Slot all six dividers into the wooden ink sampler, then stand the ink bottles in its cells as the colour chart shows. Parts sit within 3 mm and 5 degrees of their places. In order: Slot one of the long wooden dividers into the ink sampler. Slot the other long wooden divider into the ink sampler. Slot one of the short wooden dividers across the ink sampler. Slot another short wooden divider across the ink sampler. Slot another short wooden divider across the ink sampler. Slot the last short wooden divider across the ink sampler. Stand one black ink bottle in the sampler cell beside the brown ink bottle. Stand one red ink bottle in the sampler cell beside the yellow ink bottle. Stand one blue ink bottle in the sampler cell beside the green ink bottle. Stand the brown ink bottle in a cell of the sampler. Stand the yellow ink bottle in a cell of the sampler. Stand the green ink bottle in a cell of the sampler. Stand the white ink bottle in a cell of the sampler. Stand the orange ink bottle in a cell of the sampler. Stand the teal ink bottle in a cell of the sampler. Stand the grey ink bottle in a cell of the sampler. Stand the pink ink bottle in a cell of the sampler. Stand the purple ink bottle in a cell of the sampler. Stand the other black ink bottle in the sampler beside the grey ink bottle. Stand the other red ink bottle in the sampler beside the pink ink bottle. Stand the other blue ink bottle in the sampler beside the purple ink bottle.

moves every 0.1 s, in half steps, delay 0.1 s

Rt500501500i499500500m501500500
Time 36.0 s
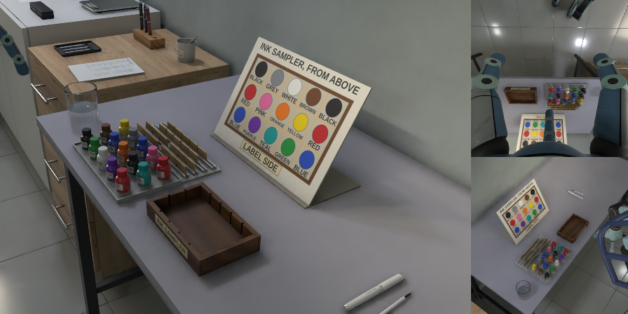C530 R401568426500600500491500600142t500418647i571541647m429541647e328459417

R503504507500502500500t500512500i490494500m510494500
R508510521500506500500
R515520541500510500500t500510499i491495499m509495499
R522530560498516501500t500507499i491495499m509495499
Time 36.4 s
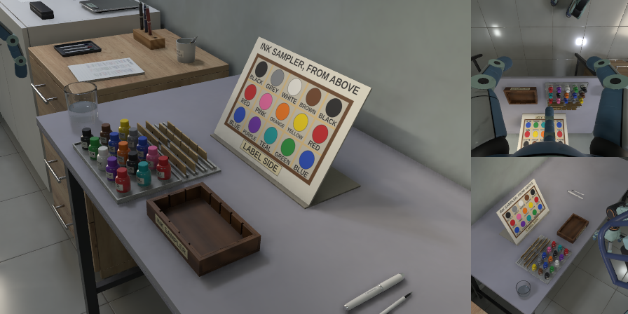C530 R402570429500600500494500600125t500429647i561535647m439535647e329459417

R526534569499522503500t500506500i490495500m510495500
R526536576501526502500t500505500i490494500m510494500
R526536576500528500500t500506500i489494500m511494500
R528536575500530500500t500507500i490494500m510494500
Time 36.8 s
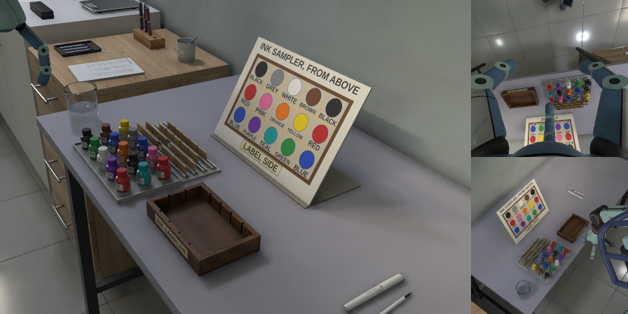C530 R407577445498600499512501599103t500437647i550529647m450529647e340463422

R529536577498532501500t500508500i490494500m510494500
R528536575498532501500t500509500i490494500m510494500
R526538576500532500500t500509500i490494500m510494500
R525538574500534500500t500509500i490494500m510494500
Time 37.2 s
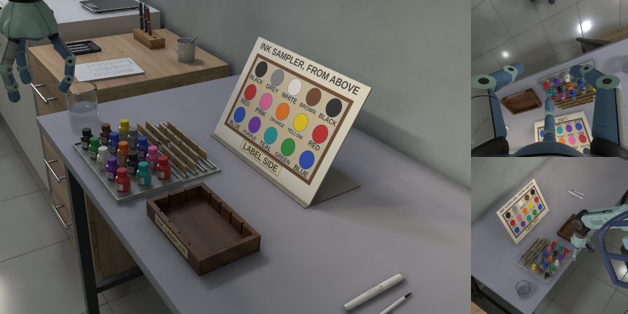C530 R413585462497600497535504593077t500447646i538522647m462522647e352469431

R527536573498534501500t500511500i490494500m510494500
R528536575498532501500t500512500i489494500m511494500
R528536575498532501500t500512500i489494500m511494500
R527536573500532500500t500512500i489494500m511494500
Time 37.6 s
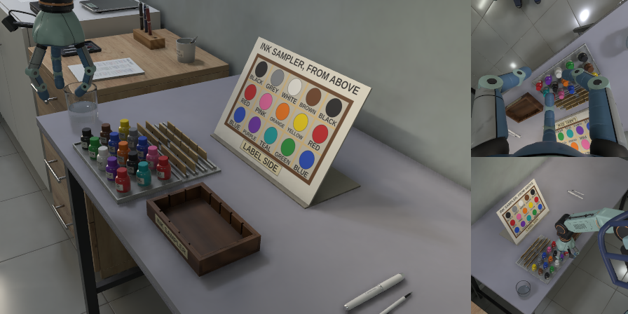C530 R419593478495600496558506581050t500461647i526515647m474515647e363479441

R526538576500530500500t500512500i491494500m509494500
R526536576497528499500t500512500i495497500m505497500
R528536575497526499500t500512500i497498500m503498500
R528536575500524500500t500503498i494496497m506496497
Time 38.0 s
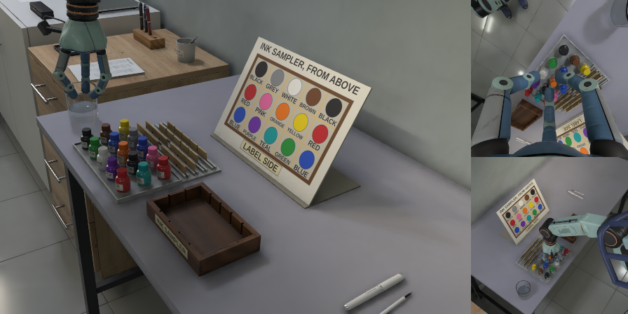C530 R425601495493600495575508566025t500476647i516509647m484509647e371490452

R522532560500518500500t500511495i483490491m517490491
R515522541499510498500t500504499i495497498m505497498
R508512522499506498500t500510497i491495495m509495495
R503504509502502499500t500498503i508506504m492506504
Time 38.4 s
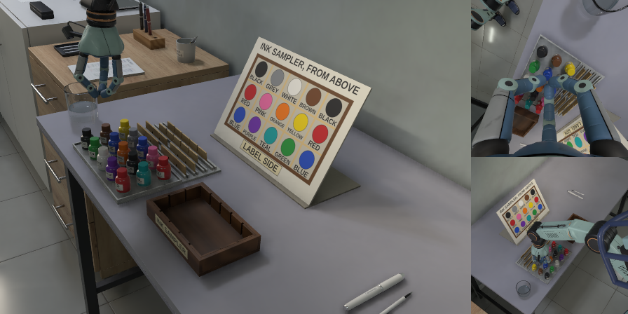C530 R429607507493600494582509556005t500485644i507503643m493503643e375503460

hold
hold
hold
B504500500
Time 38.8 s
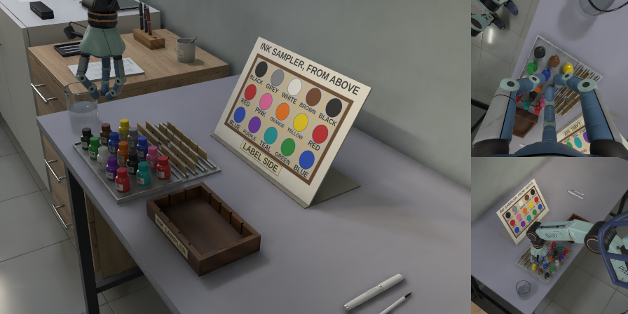C530 R429607507493600495582509556017t500483646i514508646m486508646e376504461

B515500500
B529500500
R506504500 B543500500
B552500501
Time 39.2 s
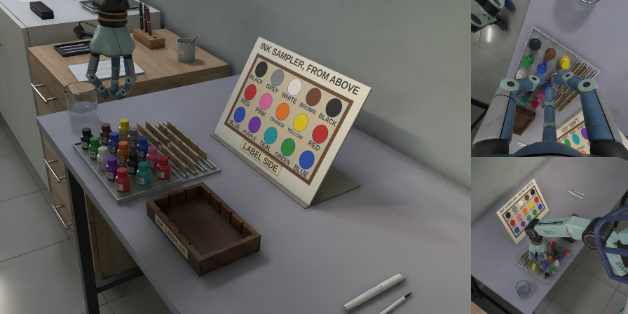C530 R437607508493600495582508556018t500483647i514509646m486509646e382504461

B557500501
B558500501
B555500500
B548500500
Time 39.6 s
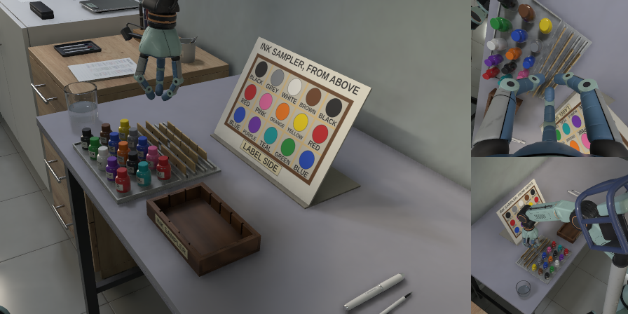C530 R463607510493600495582509556018t500483647i514509646m486509646e406504464

B537500500
B524500500
B510500500
hold
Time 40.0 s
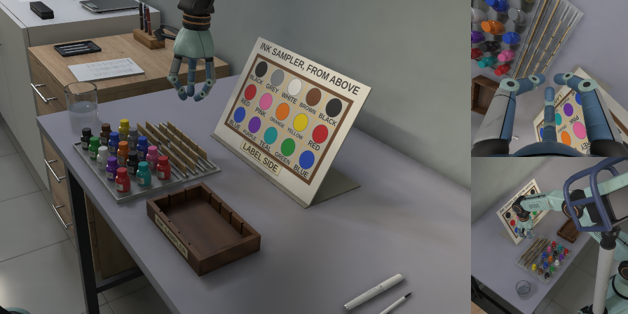C530 R478608512492600495582509556018t500483647i514509646m486509646e424504465

hold
hold
hold
hold
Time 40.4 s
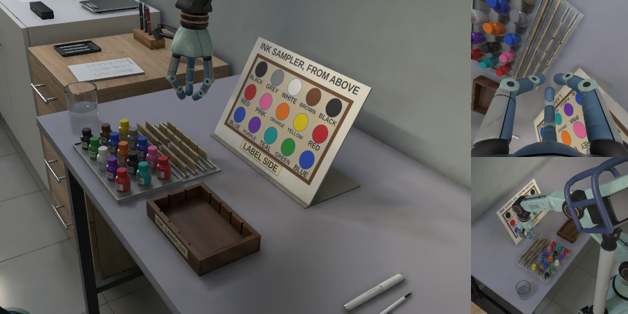C530 R477607512493600495582509556018t500483647i514509646m486509646e423504465

hold
hold
R500510500
R500522500
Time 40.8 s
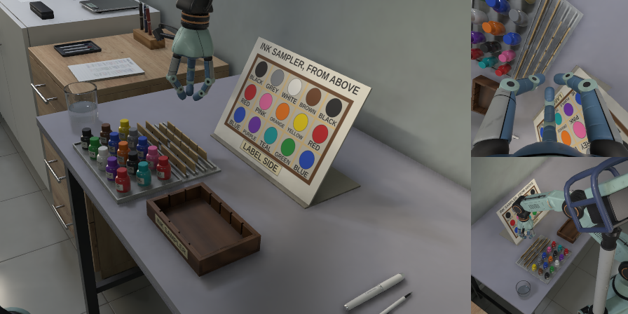C530 R477608512493600495582509556018t500483647i514509646m486509646e424504465

R500542500
R498558501
R498568501
R500566500
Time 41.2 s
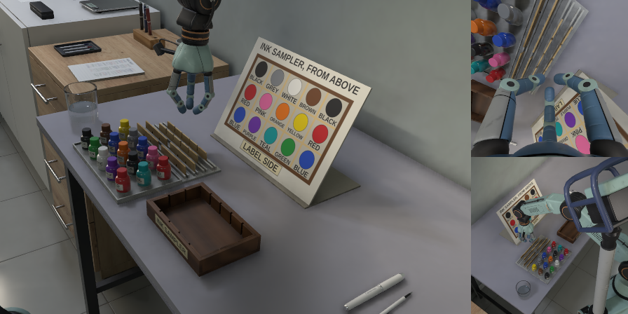C530 R477618512493600495582509556018t500483647i514509646m486509646e426508467

R500548500
R500528500
R499512498
hold
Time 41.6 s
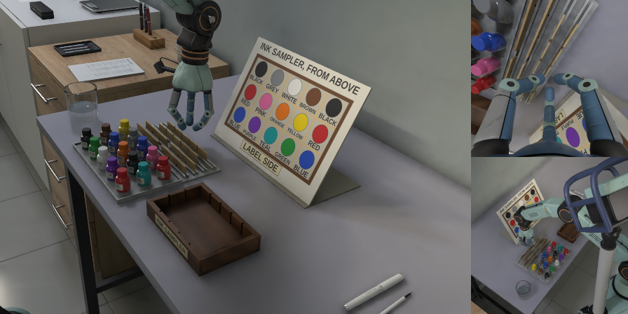C530 R477627512493600495582509556018t500483647i514509646m486509646e428514469

R500500500
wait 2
R498510501
R497522499
R497530499
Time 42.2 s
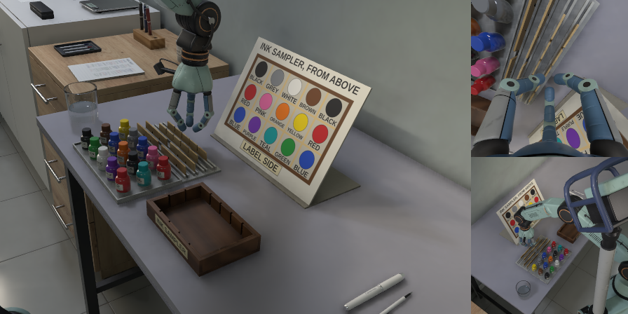C530 R477628512493600495582509556018t500483647i514509646m486509646e428515469

R498532501
R500526500
R500518500
R500508500
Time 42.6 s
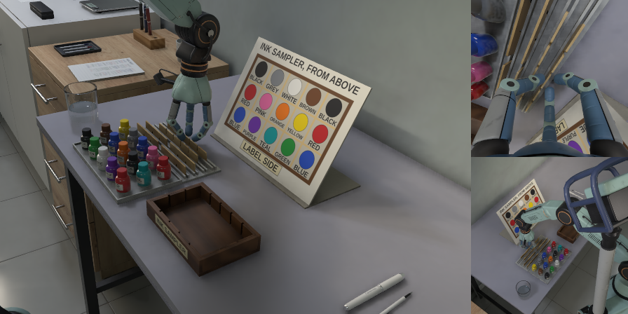C530 R477634512493600495582509556018t500483647i514509646m486509646e429519470

hold
hold
Rt500505500i496498500m504498500
R497500499
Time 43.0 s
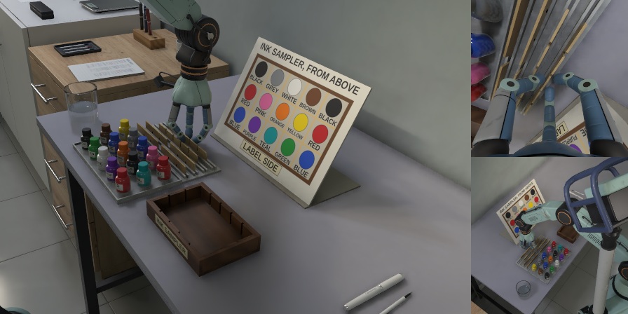C530 R477635512493600495582509556018t500483647i514509646m486509646e429519470

R497500497t500505500i496497500m504497500
Rt500505500i496497500m504497500
Rt500505500i496497500m504497500
Rt500500499i496497500m504497500
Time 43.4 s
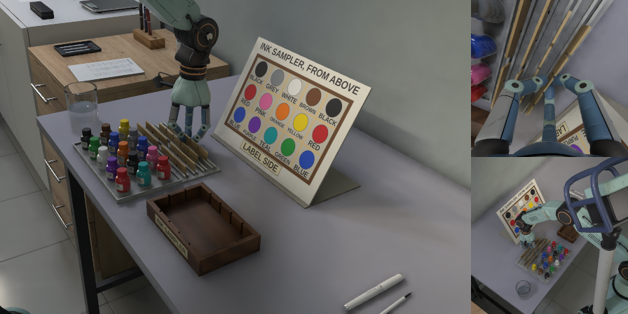C530 R476635511493600495582509556008t500489647i510506647m490506647e429519470

Ri495497500m499500500
R500498500t500500499i495497499m499500499
R498488501t500511496i490494493m511493493
R498476501t500520490i481488484m522487485
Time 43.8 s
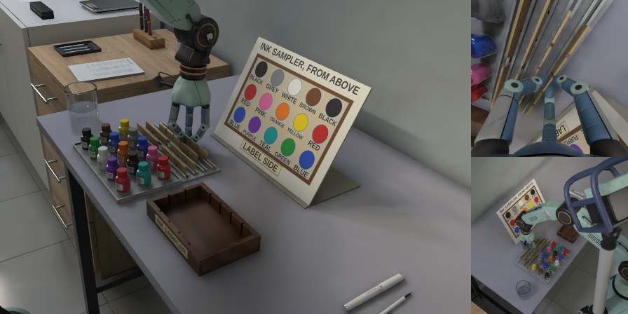C530 R476635511493600495582509556005t500488647i506504647m491505647e429519470

R499456498t500525485i475484476m528484477
R502438493m526484478
R507436472i475484478
R511448445500500500500
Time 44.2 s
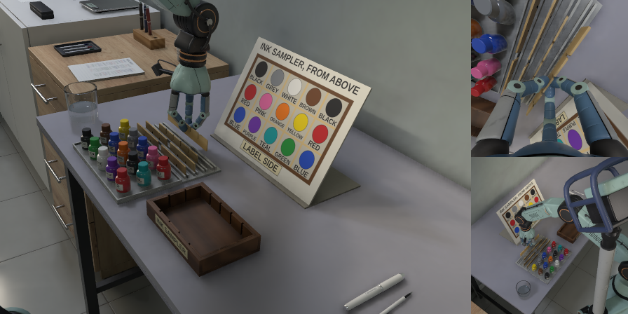C530 R476626511493600495582508556000t500491646i505504645m494504645e427512468

R519468418501500497500
R523488402
R524498393501498497500
R523500395501498497500
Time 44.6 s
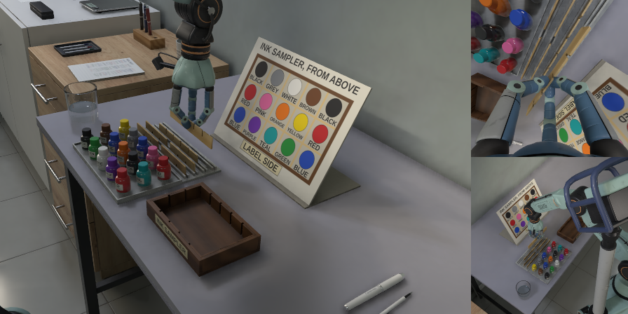C530 R480618494495600496582507557000t500491646i505504645m494504645e427502458

R524498393501500497500
R524500393501500497500
R524500393500500496500
R525500395500500496500
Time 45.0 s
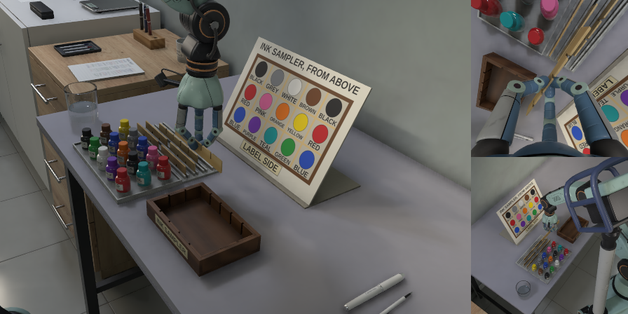C530 R485618471497600498582504557000t500491646i505504645m494504645e429497445

R523498395501500497500
R523502395501500497500
R520512405
R516524424499500498500
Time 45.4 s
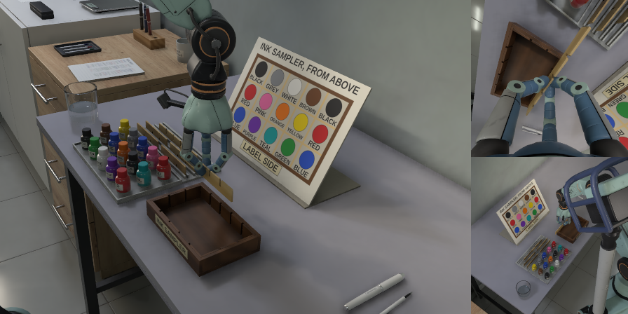C530 R491619447499600500582501557000t500491646i505504645m494504645e431495433

R510530453
R505530479
R502518495
R500508500
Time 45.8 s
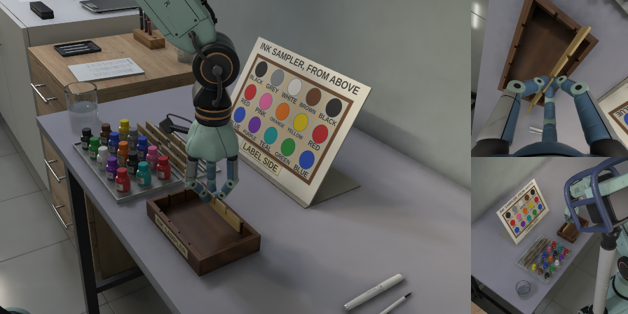C530 R493624436500600500582500557000t500491646i505504645m494504645e434499428

hold
hold
hold
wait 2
R499506498501500504500
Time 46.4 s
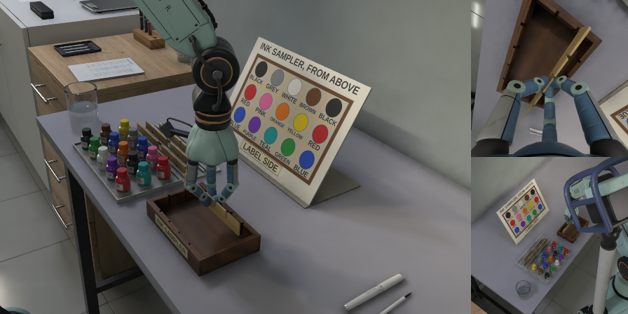C530 R493625436500600500582500557000t500491646i505504645m494504645e435499428

R499512498503500507500
R499512498502500506500
R502508499
R501506497
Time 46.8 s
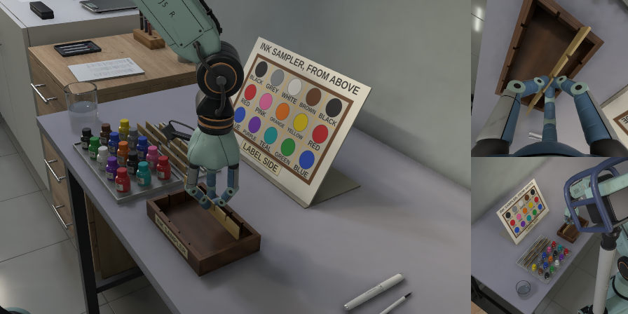C530 R493627436497600501582502558000t500491646i505504645m494504645e436502427

R501506497
R501506497
R500506500
R500506500
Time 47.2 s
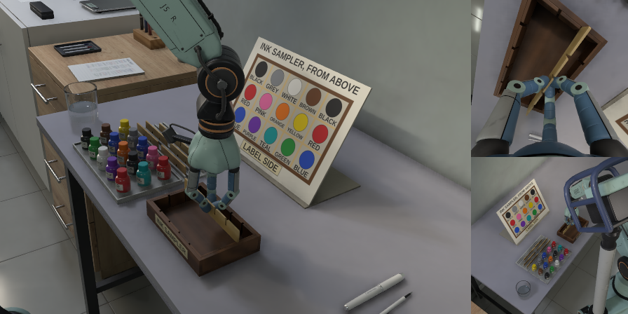C530 R493629435496600501582502557000t500491646i505504645m494504645e437503427

R500506500497500499500
R498506501
R499506503497500499500
hold
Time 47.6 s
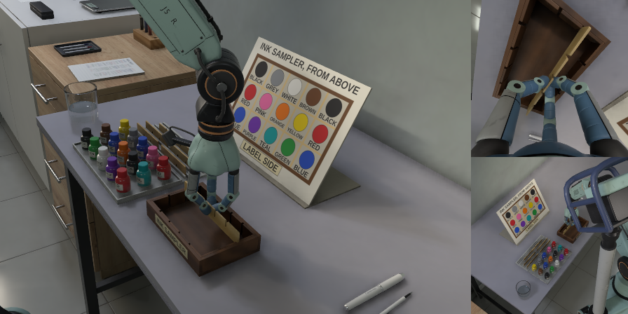C530 R493630435497600500582503557000t500491646i505504645m494504645e437503428

hold
hold
R498506501
R498514501
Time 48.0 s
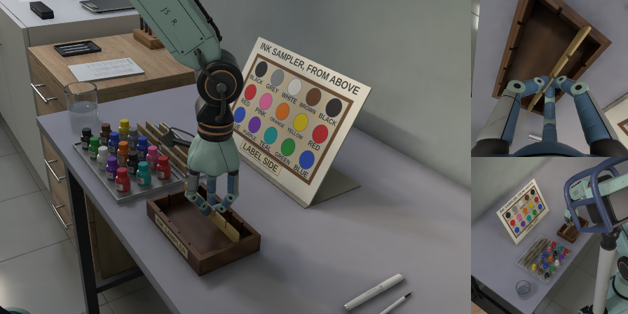C530 R493630435497600499582503557000t500491646i505504645m494504645e437504428

R500518500
R500516500
R500512500
R500510500
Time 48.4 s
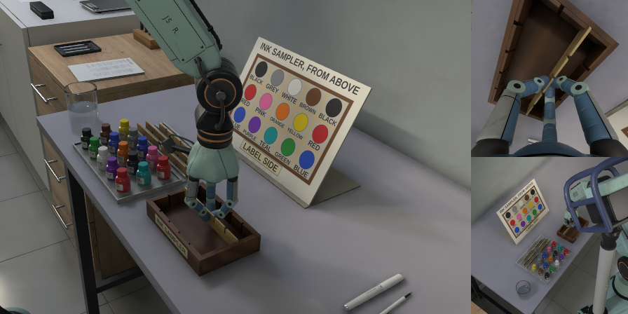C530 R493634435497600499582503557000t500491646i505504645m494504645e438506428

hold
hold
hold
R500502500t500512494i487491491m514492491
Rt500499500i499500500m501500500
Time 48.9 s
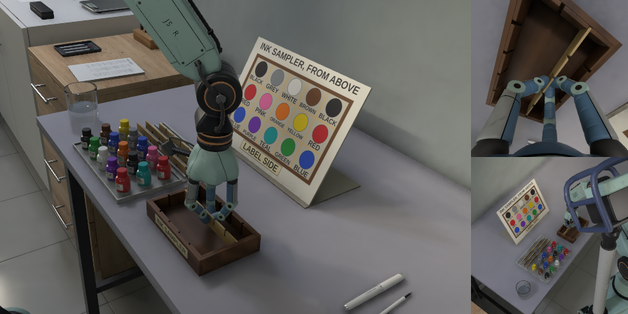C530 R493635435497600499582503557000t500491646i505504645m494504645e439507428

Rt500498500i502501500m498501500
R500498500t500496500i503502500m497502500
R500480500t500494500i507503500m494503500
R500460500t500494500i507503500
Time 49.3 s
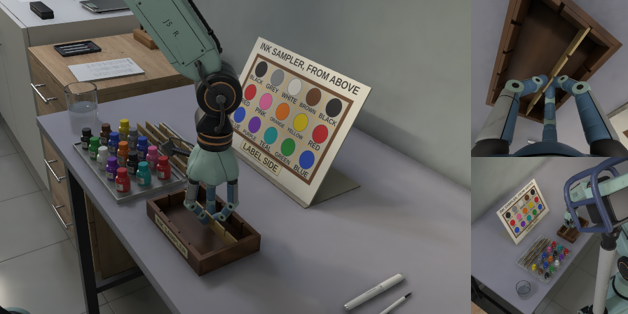C530 R493635435497600499582503557005t500488647i507506646m492506646e439507428

R498444507t500497500i506502500m495502501
R495440517
R488450543498500501500
R481464569m499500500
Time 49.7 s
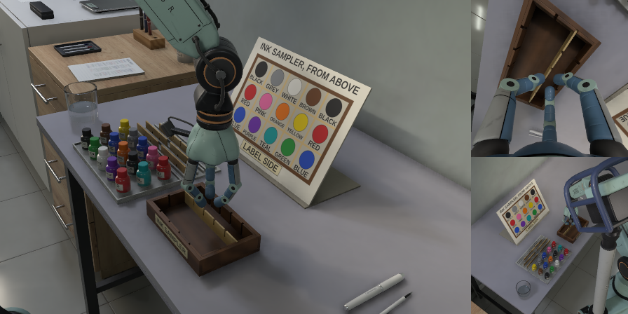C530 R493624437498600499582503557017t500483647i514508646m487508646e435499429

R475482588m499500500
R473494595499500503500
R472500598
R470502598499500503500
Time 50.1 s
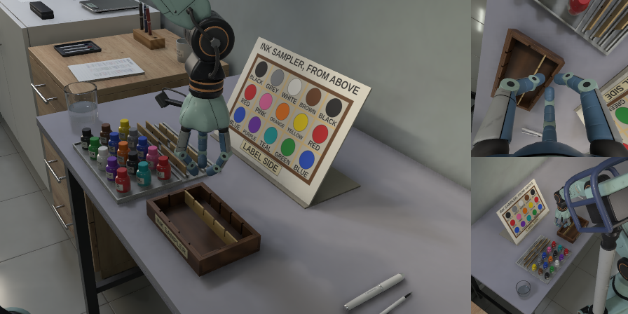C530 R488619455497600497582504557018t500483647i514509646m486508646e430496438

R469502601499500503500
R472500598
R473498600501500502500
R472500598499500503500
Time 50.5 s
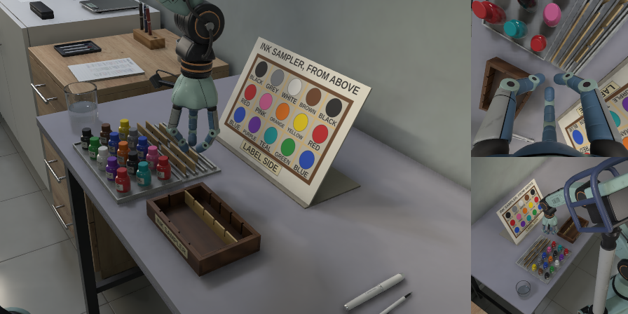C530 R481619477496600496582506557018t500483647i514509646m485508646e428498449

R470502598499500503500
R471504600
R476518584501500502500
R481530565
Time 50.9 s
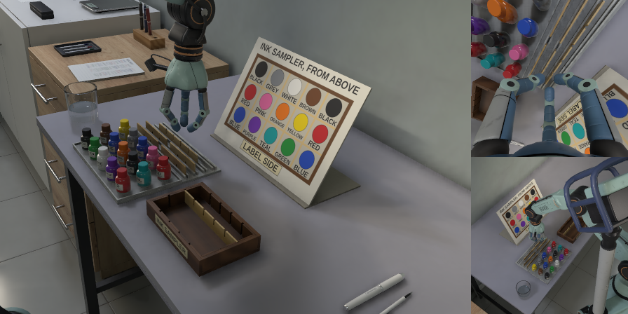C530 R474620499494600495582508557018t500483647i514509646m485508646e425502461

R491534538
R497530514
R500518504
hold
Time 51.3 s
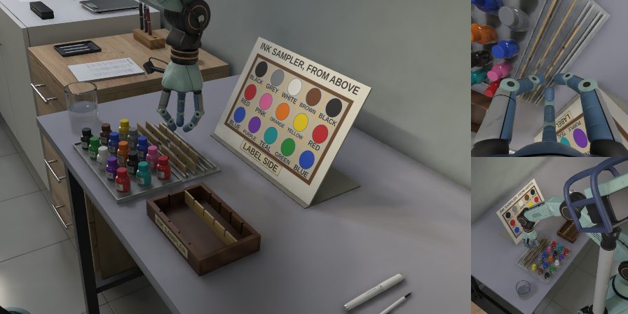C530 R472626508493600495582509557018t500483647i514509646m485508646e426509467

R500500500
hold
hold
R497510499
R497522497
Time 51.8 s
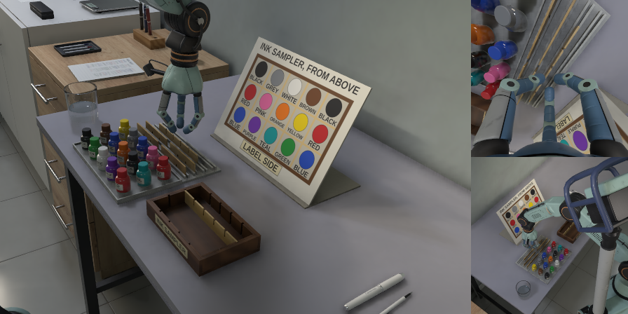C530 R472627508493600495582508557018t500483647i514509646m485508646e426509467

R497530499
R500532500
R503526501
R503518501
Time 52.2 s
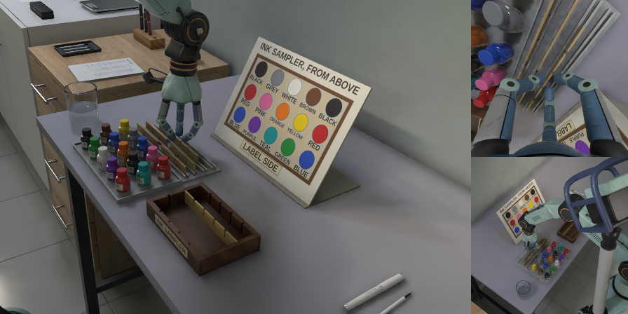C530 R471633508493600495582508557018t500483647i514509646m485508646e427513468

R500508500
hold
R500500500
hold
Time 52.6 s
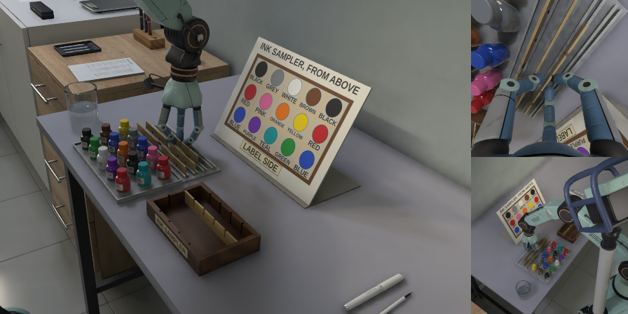C530 R472635508493600495582508557018t500483647i514509646m485508646e428514469

Rt500505500i497498500m504498500
hold
R497502499t500505500i496498500m504498500
R497502497t500505500i496498500m504497500
Rt500505500i496498500m504497500
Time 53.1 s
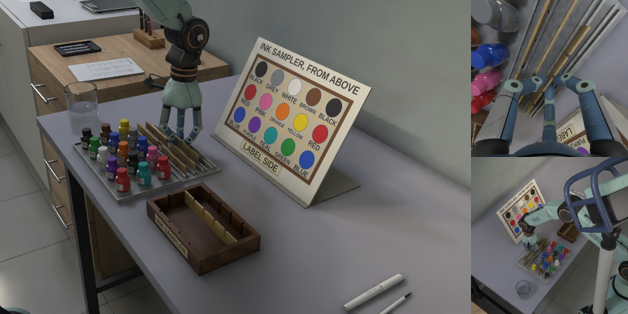C530 R471635508493600495582508557010t500488647i512507646m489507647e428514469

Rt500501500i496497500m502499500
Rt500500499i496497500m500500499
R500500500i495496500
R500498500t500503499i499498499m502498499
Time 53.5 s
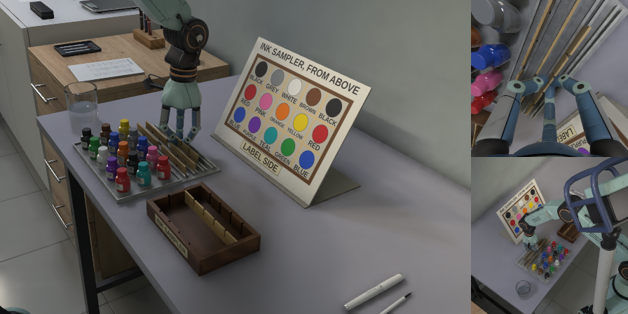C530 R471635508493600495582508557005t500489647i508505647m491506647e428514468

R500490500t500512495i489493492m513492493
R500478500t500520489i479487483m522487485
R500460500t500525484i474484476m526484478
R500446496t500523485i475484478
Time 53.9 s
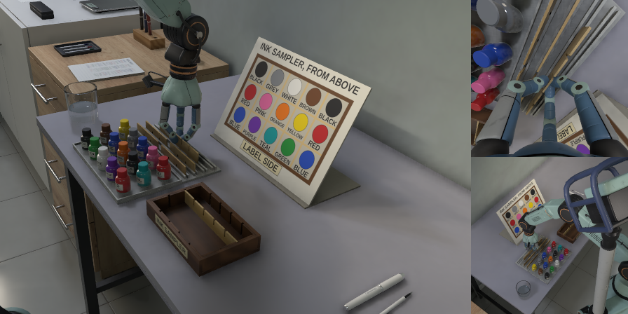C530 R471633508493600495582508557000t500490647i505504646m494504645e427512468

R503440480t500523485i475484478
R507442461m525485479
R512462434
R517482413500502500500
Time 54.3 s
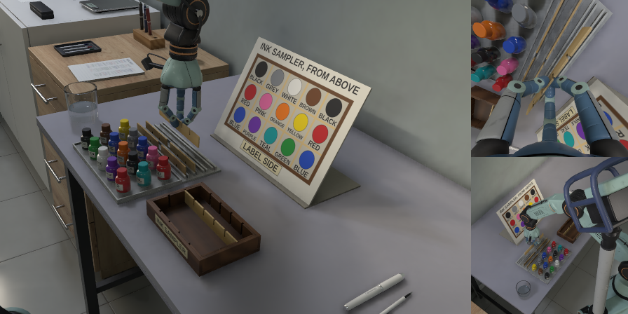C530 R472621503494600496582508557000t500491646i505504645m495504645e425503463

R519494401501502497500
R518498399501500497500
R519500401501500497500
R519500401501500497500
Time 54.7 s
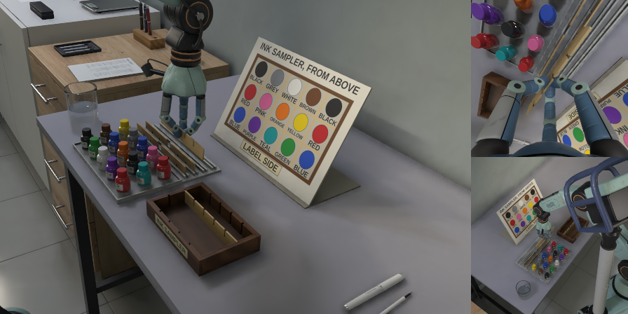C530 R476618483495600497582506557000t500491646i505504645m495504645e426496452

R517500402501500497500
R518500399500500496500
R519500401
R520498399501500497500
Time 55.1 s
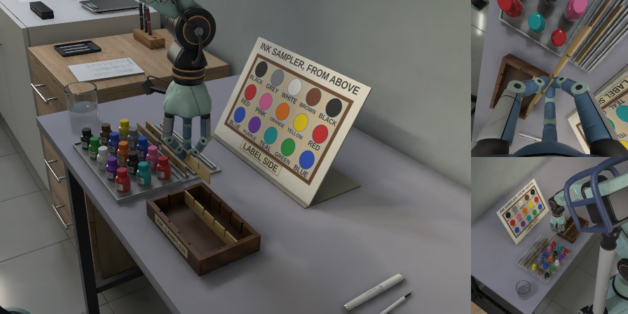C530 R480618461497600498582503557000t500491646i505504645m495504645e427492440

R519500401501500497500
R518504404501500497500
R515518420
R511532436499500498500
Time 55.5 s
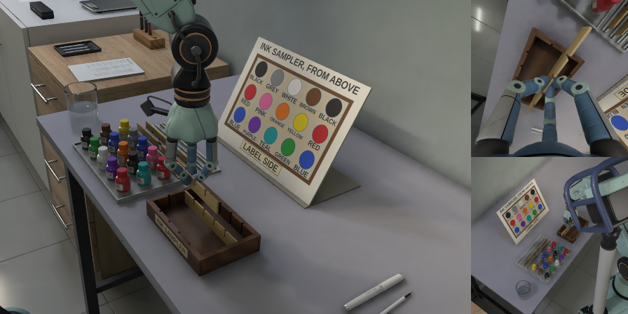C530 R484619439499600500582501557000t500491646i505504645m495504645e428491429

R506534466
R503530484
R500518496
hold
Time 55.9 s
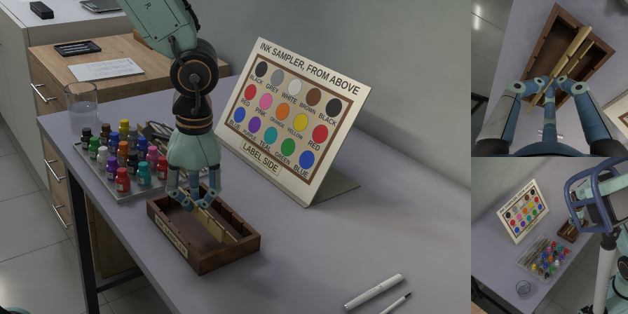C530 R486626430500600500582500557000t500491646i505504645m495504645e432495425

hold
hold
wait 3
R499504503499500503500
R499508503496500506500
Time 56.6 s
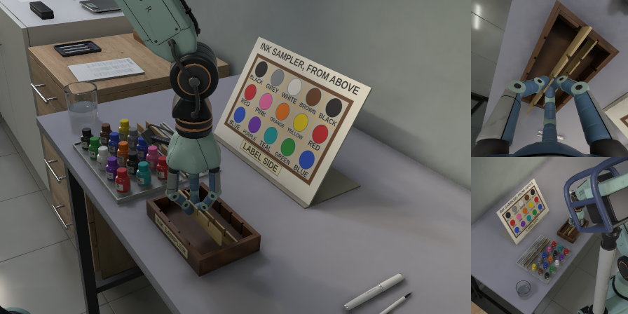C530 R486626430500600500582500557000t500491646i505504645m495504645e432496425

R501510502498500505500
R501508502
R500506500
R501506497
